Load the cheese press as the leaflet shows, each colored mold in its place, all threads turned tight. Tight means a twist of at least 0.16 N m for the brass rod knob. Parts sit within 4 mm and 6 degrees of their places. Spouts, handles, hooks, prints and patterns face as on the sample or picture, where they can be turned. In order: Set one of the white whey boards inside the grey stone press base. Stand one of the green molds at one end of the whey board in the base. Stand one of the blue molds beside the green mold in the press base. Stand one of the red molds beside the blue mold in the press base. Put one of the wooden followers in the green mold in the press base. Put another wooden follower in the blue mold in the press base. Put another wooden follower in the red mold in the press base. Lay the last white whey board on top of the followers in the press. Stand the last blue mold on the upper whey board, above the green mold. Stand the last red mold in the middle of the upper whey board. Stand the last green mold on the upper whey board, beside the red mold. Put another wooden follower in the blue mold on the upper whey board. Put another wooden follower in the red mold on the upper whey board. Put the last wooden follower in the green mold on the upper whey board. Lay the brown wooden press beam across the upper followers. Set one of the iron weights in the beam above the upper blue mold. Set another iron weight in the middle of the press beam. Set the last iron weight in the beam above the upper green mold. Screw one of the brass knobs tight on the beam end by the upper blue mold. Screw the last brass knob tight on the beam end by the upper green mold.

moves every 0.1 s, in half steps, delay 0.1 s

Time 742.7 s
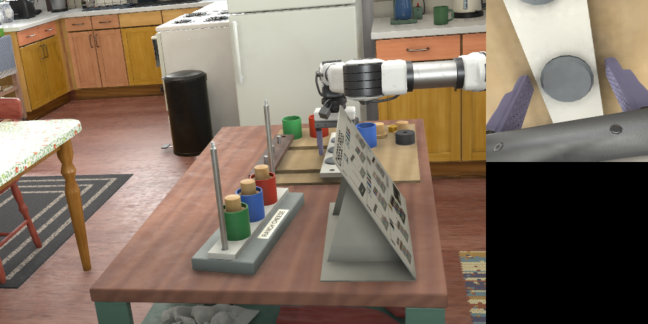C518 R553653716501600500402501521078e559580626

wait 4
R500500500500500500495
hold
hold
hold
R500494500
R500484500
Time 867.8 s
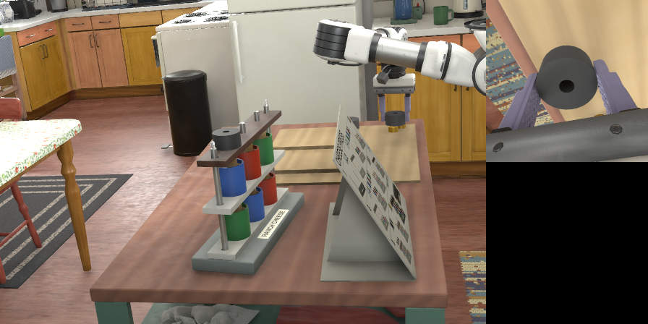C518 R595634724501600500406501534056e547561649

R418438404
R416440403
R416444403
R415446401
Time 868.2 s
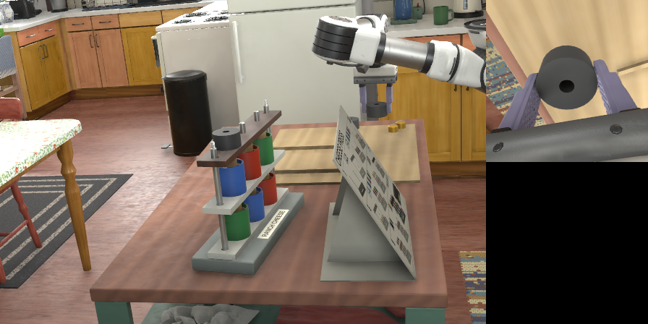C518 R579622706501600500406501534056e545556622

R415448401
R413448401
R413448401
R413448401
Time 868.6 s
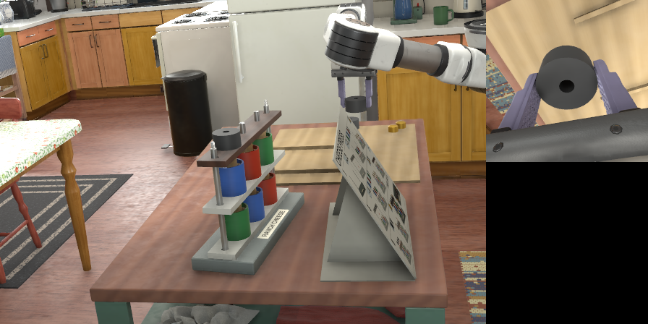C518 R562612686501600501406501534056e550555597

R413448401
R413448401
R415448401
R415448401e541494445
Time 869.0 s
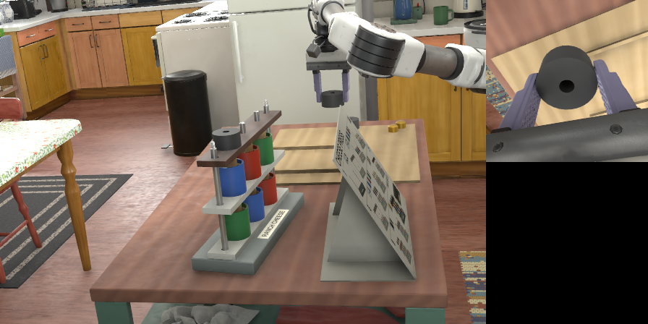C518 R545602667501600501406500534056e559557579

R413446401e546470456
R413446401e541472466
R413448401e529486476
R413452399e518496483
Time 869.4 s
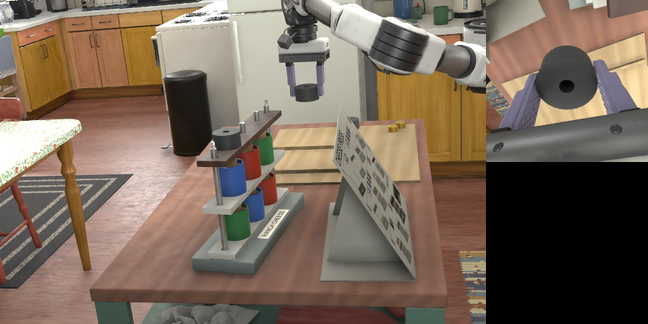C518 R528592647501600501406501534056e567553569

R410456398
R412460397
R412468397
R413482401e503476510
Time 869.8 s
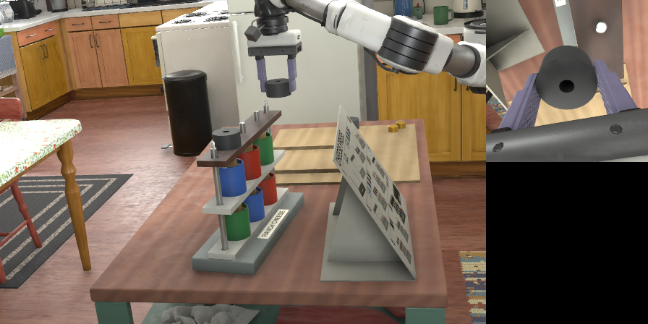C518 R510583628501600501406501534056e570553567

R419496406e499482511
R434516425e494498508
R452534447e490518501
R471540470e493520498
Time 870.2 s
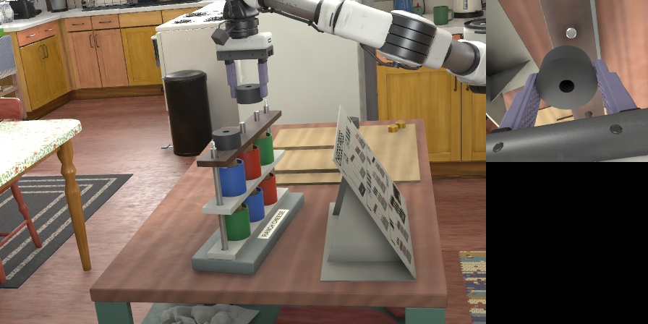C518 R495582609501600501406501534056e569551568

R488530487e496516495
R498516499e501510496
Re498500501
hold
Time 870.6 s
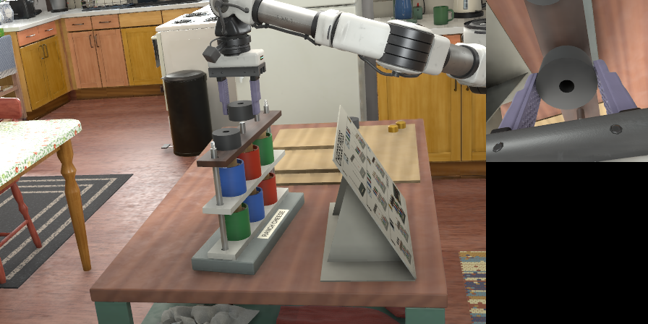C518 R491589606501600501406500534056e569554567

hold
hold
R500498500
R500502500
R500508500
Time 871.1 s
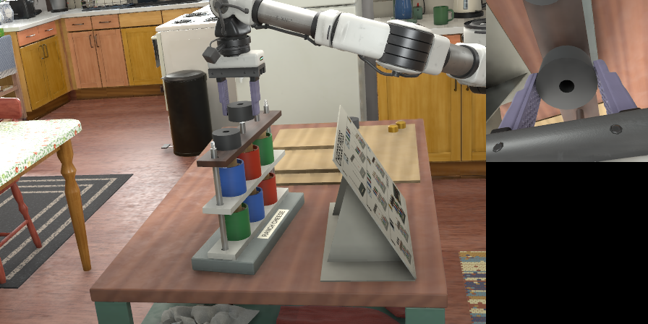C518 R491590606501600501406500534056e569554567

R502508499
R502508499
R500508500
R500510500
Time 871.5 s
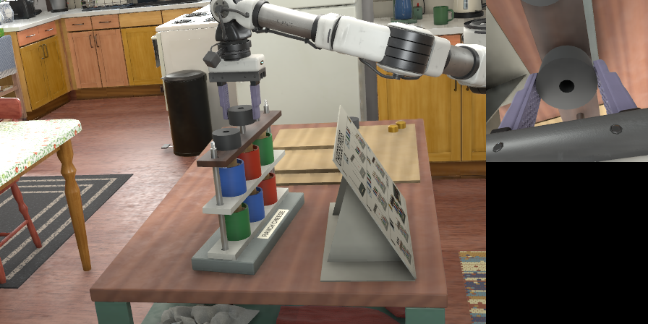C518 R491592606501600501406500534056e569555567

R500508500
R502508499
R502508499
R502510499
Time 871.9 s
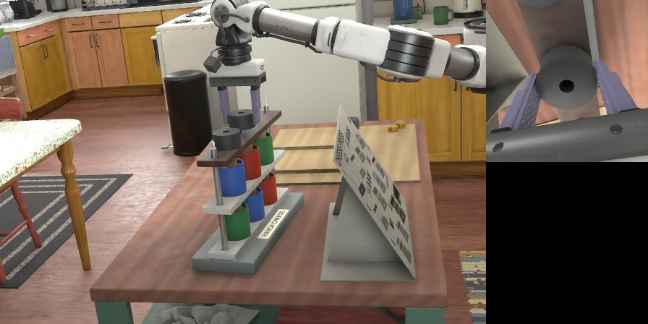C518 R491594606501600501406500534056e569556566

R500508500
R500508500
R500508500
R502506499
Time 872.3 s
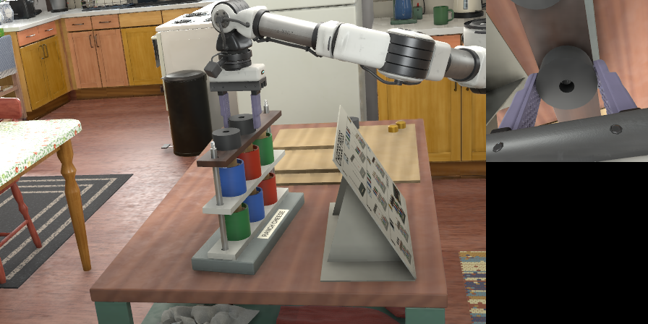C518 R491597606501600501406500534056e569558565

hold
hold
hold
R500502500499500498518
hold
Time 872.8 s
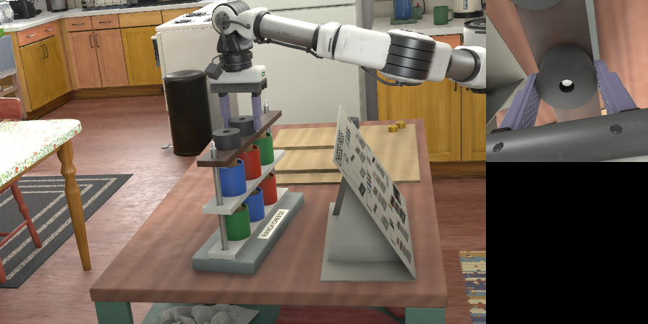C518 R491597606500600501406500534056e569558565

hold
hold
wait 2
R500498500
R500488500
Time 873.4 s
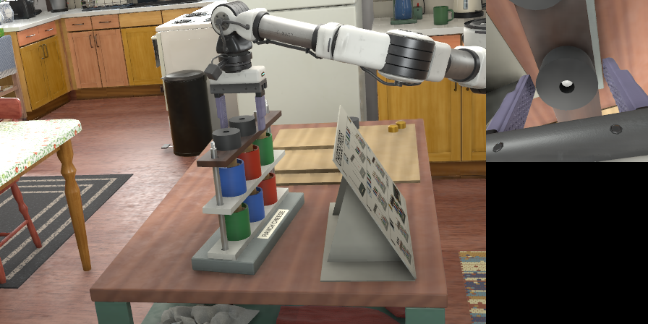C518 R491598606501600501406501534074e569558565

R501474502
R505452509
R510436522
R522438550
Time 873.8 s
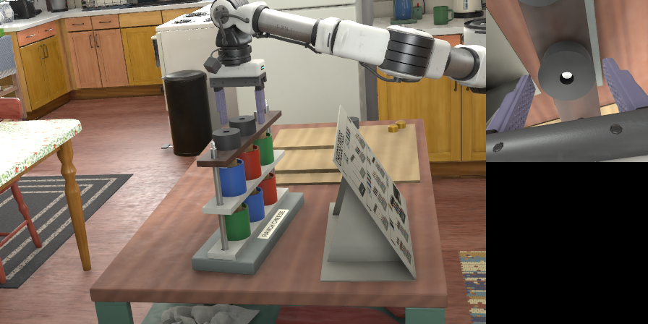C518 R491593606501600501406501534074e568556567

R534452580
R545476606
R553496620
R557514627
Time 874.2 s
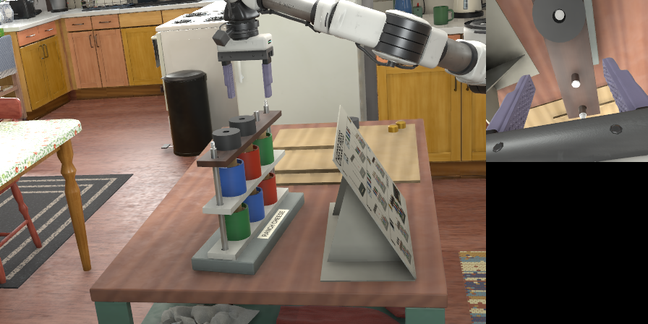C518 R497583620501600500406501534074e567550571

R555524628
R555532628
R555538626
R554540624
